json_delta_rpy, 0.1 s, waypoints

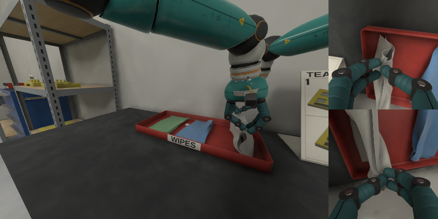R 691 -281 107, 34 3 -94, 44 88 19, 0, tips 0 -1 143, 12 8 146, -12 11 145. L 519 -202 101, 15 -27 -95, 42 89 -18, 0, tips 0 4 142, 12 -12 146, -12 -12 146. Base. Head 5 15. Camera 201 8 234, 96 8 -26, 9 -100 0

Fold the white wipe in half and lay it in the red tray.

{"right": {"position": {"x": 2.3, "y": 4.4, "z": -5.3}, "rotation": {"roll": 0.5, "pitch": -0.1, "yaw": 0.2}, "thumb": {"thumb_x": 0.0, "thumb_y": 18.0, "thumb_z": -10.8}, "index": {"index_x": 0.0, "index_y": -18.6, "index_z": -9.1}, "middle": {"middle_x": 0.0, "middle_y": -13.2, "middle_z": -5.7}}, "left": {"position": {"x": 1.9, "y": 4.5, "z": -5.1}, "rotation": {"roll": -1.0, "pitch": 0.9, "yaw": 0.0}, "thumb": {"thumb_x": 0.0, "thumb_y": -15.0, "thumb_z": -8.3}, "index": {"index_x": 0.0, "index_y": 14.2, "index_z": -6.6}, "middle": {"middle_x": 0.0, "middle_y": 15.8, "middle_z": -7.0}}, "base": {"forward": -0.7, "left": 0.4, "turn_left": 0.0}, "head": {"pan": -0.4, "tilt": 0.0}}
